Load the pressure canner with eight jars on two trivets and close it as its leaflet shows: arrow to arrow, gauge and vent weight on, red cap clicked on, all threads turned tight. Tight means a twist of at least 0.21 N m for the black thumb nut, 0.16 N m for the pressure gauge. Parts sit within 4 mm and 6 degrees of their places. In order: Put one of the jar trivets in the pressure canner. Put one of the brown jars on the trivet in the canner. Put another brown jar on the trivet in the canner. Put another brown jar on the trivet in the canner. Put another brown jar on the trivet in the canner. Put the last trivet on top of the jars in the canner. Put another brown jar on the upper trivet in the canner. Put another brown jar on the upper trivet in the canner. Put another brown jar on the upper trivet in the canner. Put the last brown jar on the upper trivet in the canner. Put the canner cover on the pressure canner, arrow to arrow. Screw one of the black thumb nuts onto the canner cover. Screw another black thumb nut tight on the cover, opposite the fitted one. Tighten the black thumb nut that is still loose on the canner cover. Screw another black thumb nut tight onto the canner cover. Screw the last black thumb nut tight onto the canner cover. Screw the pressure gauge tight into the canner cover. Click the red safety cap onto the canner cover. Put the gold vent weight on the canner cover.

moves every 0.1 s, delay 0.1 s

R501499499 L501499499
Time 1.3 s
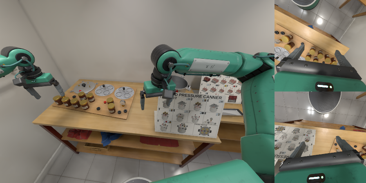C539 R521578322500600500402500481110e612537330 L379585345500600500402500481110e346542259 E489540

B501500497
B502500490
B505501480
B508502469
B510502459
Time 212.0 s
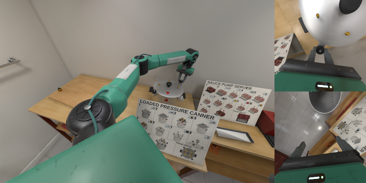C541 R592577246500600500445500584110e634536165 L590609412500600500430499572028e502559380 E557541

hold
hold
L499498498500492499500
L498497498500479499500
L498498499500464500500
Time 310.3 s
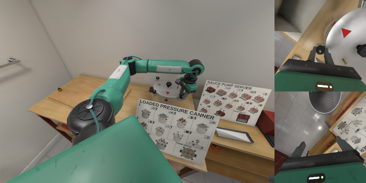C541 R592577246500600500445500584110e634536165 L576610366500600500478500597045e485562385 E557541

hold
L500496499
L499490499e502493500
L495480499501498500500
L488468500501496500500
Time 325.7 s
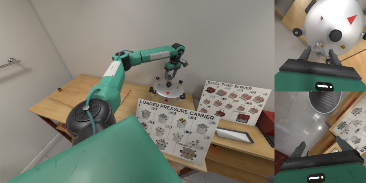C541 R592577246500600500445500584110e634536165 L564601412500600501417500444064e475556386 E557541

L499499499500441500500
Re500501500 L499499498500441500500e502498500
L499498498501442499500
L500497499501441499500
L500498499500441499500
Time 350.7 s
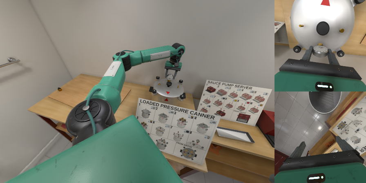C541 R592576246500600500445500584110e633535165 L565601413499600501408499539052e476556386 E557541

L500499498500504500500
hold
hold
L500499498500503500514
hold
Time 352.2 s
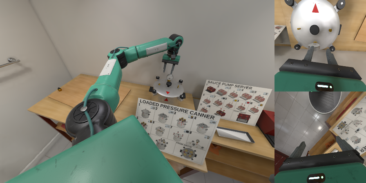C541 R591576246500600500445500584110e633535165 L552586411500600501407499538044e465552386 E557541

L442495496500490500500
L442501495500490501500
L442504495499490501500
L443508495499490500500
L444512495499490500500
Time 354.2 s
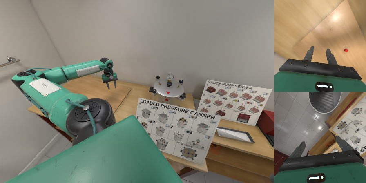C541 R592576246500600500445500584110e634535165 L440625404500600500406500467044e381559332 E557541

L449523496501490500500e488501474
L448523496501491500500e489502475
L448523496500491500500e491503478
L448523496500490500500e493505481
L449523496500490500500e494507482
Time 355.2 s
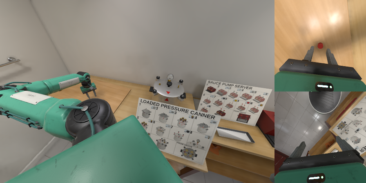C541 R592576247500600500445500584110e634535165 L396648401500600500420500440044e375564315 E557541

hold
hold
hold
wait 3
L501499498
hold
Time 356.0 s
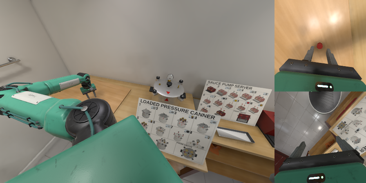C541 R592576247500600500445500584110e634535165 L395649401500600500420500440044e375564315 E557541

hold
hold
L500502499
L500506499
L501512499
L501515499
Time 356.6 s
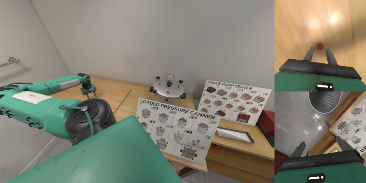C541 R592576247500600500445500584110e634535165 L396651400500600499420500440044e375565316 E557541

L501513500
L500509500e501507501
L500504499
hold
hold
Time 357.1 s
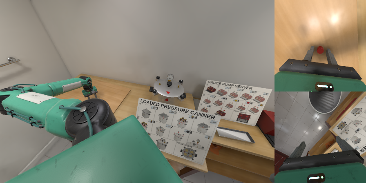C541 R592576247500600500445500584110e634535165 L396656401500600499420500440044e375567317 E557541

L500499499501500500460
L500499499501500500460
L500499499500500500462
hold
hold
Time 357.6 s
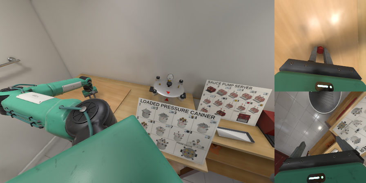C541 R592576247500600500445500584110e634535165 L396656401500600500420500440023e375567317 E557541

hold
L500493499
L503486499
L512478498
L523473498
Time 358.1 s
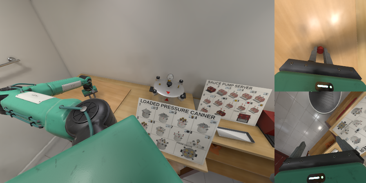C541 R592576247500600500445500584110e634535165 L397653401500600500420500440023e375565316 E557541

L537471499
L546473500e504492512
L550474500e506497516
L550475500e507497518
L550475499e509497522
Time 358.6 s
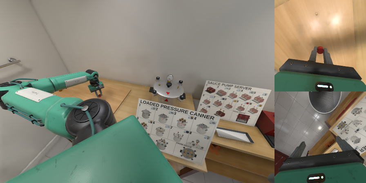C541 R592578247500600500445500584110e634536165 L419641401499600500420500440023e377563323 E557541

L550474499e509496522
L550474499e512497526
L550474499e515499529
L550474500e516501529
L550474500
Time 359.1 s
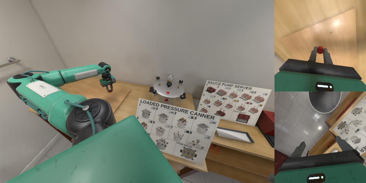C541 R592577247500600500445500584110e634535165 L445626402499600500420500440023e383560336 E557541

L549475500
L549476499
L550474499e525500533
L550474499e529500534
L549474499e532499534
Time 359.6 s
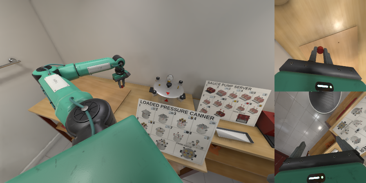C541 R592577246500600500445500584110e634536165 L472614403500600500420500440023e396560354 E557541

L549474500
L550474500
L550474500
L550474499
L549475499
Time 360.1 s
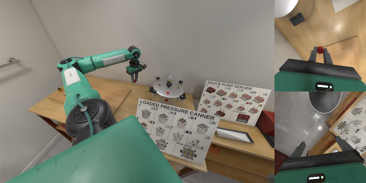C541 R592577246500600500445500584110e634536165 L499601404500600500420500440023e416557370 E557541

L550474499
L549475500
L551478500e548488519
L551484499
L548499499
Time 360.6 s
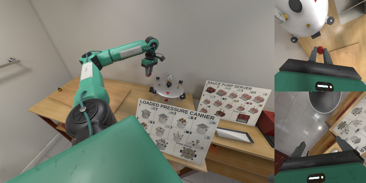C541 R592578246500600500445500584110e634536165 L528588404500600500420500440023e440552381 E557541

L543516499
L526531499
L509536499
L499530499500500499500
L497519499
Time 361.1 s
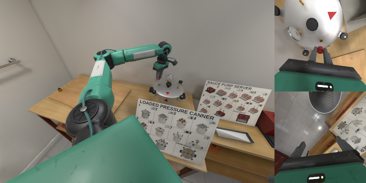C541 R592578246500600500445500584110e634535164 L540601404499600500420500440023e450555384 E557541

L498508499
hold
L500499498
hold
hold
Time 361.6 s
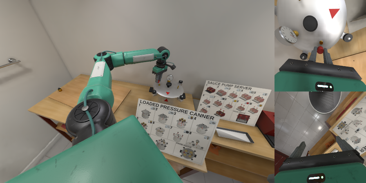C541 R592578246500600500445500584110e634536165 L540605404500600500420500440023e449556384 E557541

hold
L503500495
L506501491
L507503489
L506504489
L503506493
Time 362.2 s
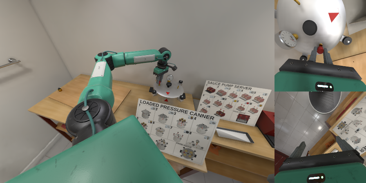C541 R592578246500600500445500584110e634536165 L542606402500600500420500440023e451556384 E557541

L501506497
hold
L500500499
hold
hold
L499502498
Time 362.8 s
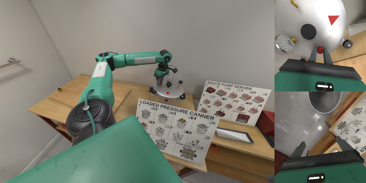C541 R592578246500600500445500584110e634536165 L543608401500600500420500440023e451557384 E557541

L499505498
L499506499
L500506499
L500507499
hold
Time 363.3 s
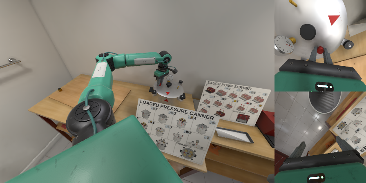C541 R592578246500600500445500584110e634536165 L543610401500600501420501440023e452557385 E557541

hold
L499503498
L499501498
L499498498
L499496498
L499495498
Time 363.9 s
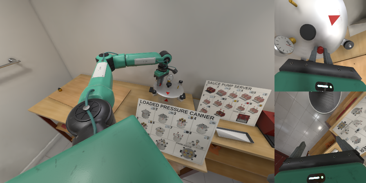C541 R592578246500600500445500584110e634536165 L543609401500600501420500440023e451557384 E557541

hold
hold
L499495498500500500522
hold
hold
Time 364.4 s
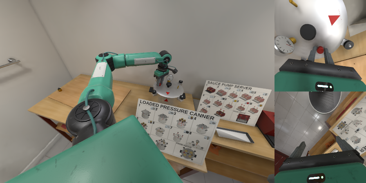C541 R592577246500600500445500584110e634535164 L543608400500600501420501440045e451557384 E557541

hold
L500497499
L500492499e504494500
L500481499
L500469499500500500500
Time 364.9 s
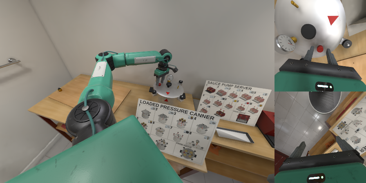C541 R592578246500600500445500584110e634535164 L543605401500600500420500440045e451555384 E557541

L500462498
L500460499
L500465499
L499476498
L499487498
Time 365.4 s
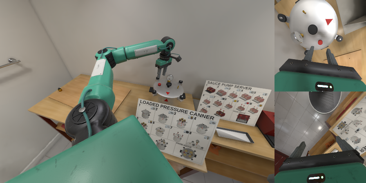C541 R592578246500600500445500584110e634535165 L543587400500600500420500440045e453551384 E557541

L499494499
hold
L500499499
hold
B498502499
B492508496
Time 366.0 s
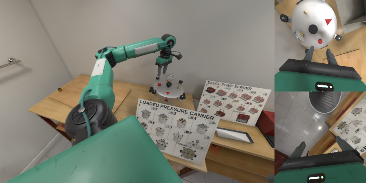C541 R592578246500600500445500584110e633535165 L543586401500600500420500440045e453551384 E557541

B483517492
B474526488
B466534484
B461540481
B457544479
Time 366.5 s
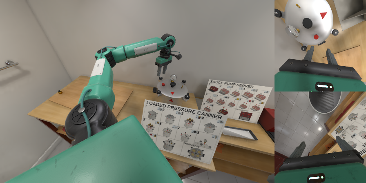C541 R591577246500600500445500584110e637535165 L543586400500600500420500440045e455551384 E557541

B455546478
B454547477
B457545479
B460541480
B465535483
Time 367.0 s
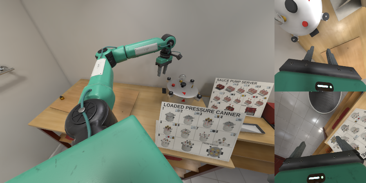C541 R592577246500600500445500584110e635536165 L543586401500600500420500440045e455551384 E557541

B471528486
B480520490
B489511495
hold
hold
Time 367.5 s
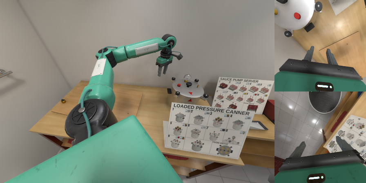C541 R592578246500600500445500584110e634536164 L544586400500600500420500440045e455551384 E557541

hold
hold
hold
hold
hold
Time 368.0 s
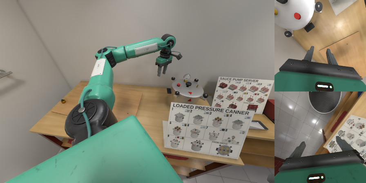C541 R592577246500600500445500584110e634535165 L543586401500600500420500440045e454551384 E557541

hold
hold
hold
L498493499
L496487499
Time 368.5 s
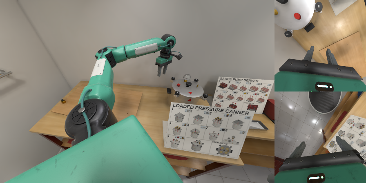C541 R592578246500600500445500584110e634535165 L543586401500600500420500440045e453550384 E557541

L483486498500499500500
L469489498500497500508
L455499498500495500500
L447509498500494500500
L444515498500494500500
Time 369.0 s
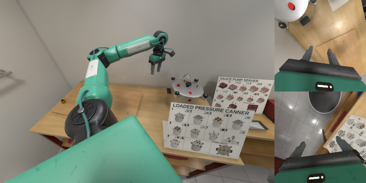C541 R592577246500600500445500584110e634535165 L523585400500600500425500434053e438553381 E557541

L445514498500494500500
L446514498500494501500
L446514498500494501500
L445515498500494500500
L445515498500494500500e457509468
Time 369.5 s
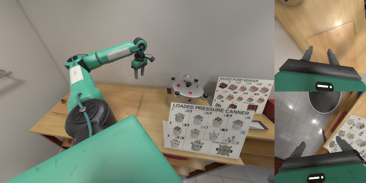C541 R592578246500600500445500584110e634536165 L494593400500600500433500426053e412557367 E557541

L445514498500494500500e462509468
L446514498500494500500e463510466
L445514498500494500500e465507464
L445515498500494501500e469508464
L445514498500494501500
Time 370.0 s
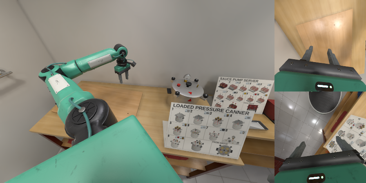C541 R592578246500600500445500584110e634536165 L468601399500600500440500420053e392563348 E557541

L446514498500494500500
L446514498500494500500
L445514499500493501500e480506465
L445514499500493501500e482507465
L445515498500494500500e484505465
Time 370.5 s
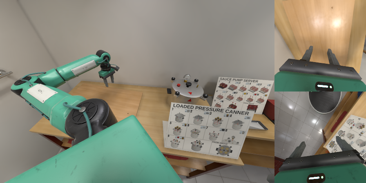C541 R592578247500600500445500584110e634536165 L436610399500600500451500413053e379566328 E557541

L446514498500494500500e486503467
L445514499501494500500e489504470
L446514499501494501500e492504475
L445515498500494501500e493503476
L445515498500494500500e495504480
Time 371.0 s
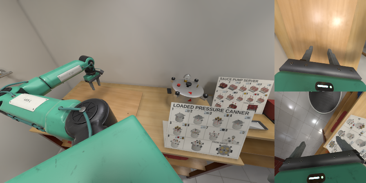C541 R592578247500600500445500584110e634536165 L410618398500600500460500408053e374567313 E557541

L446514499500494500500e496504483
L446514499501494500500e497503486
L445514499501494501500e498503489
L444514498501494501500e498502491
L445514498500494501500e499503494
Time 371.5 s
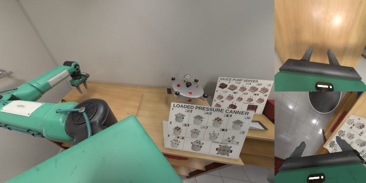C541 R592578247500600500445500584110e635536165 L381626398500600500470500405053e373569305 E557541

L445514499500494500500e501506499
L446514500501494500500e501504504
L445515499501493501500e502505505
L445514499500493501500e503505511
L445514499500494501500e504504517
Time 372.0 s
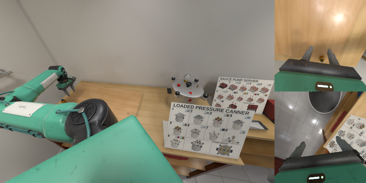C541 R592578247500600500445500584110e635536165 L351635397500600500482500402053e373572307 E557541

L447514499501494501500e505506519
L451513499501495501500
L458512499500495501500
L472511500
L487510501501498501500
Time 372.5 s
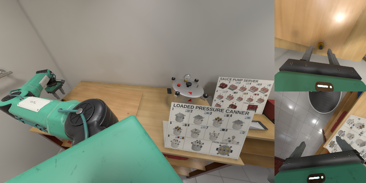C541 R593578247500600500445500584110e635536165 L328642396500600500490500400053e377574318 E557541

L496506500
hold
L500499499500500500500
hold
hold
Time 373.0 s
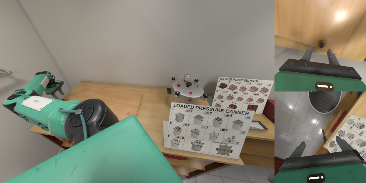C541 R592578247500600500445500584110e635536165 L327644396500600500491500400053e378575320 E557541

hold
hold
L500502498
L501506496
L501513496
L501518496
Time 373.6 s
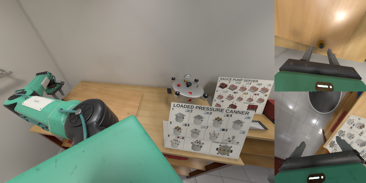C541 R592578247500600500445500584110e635536165 L328646396500600500491500400053e378577319 E557541

L501520498
L500519498
L500514499
L500510499
hold
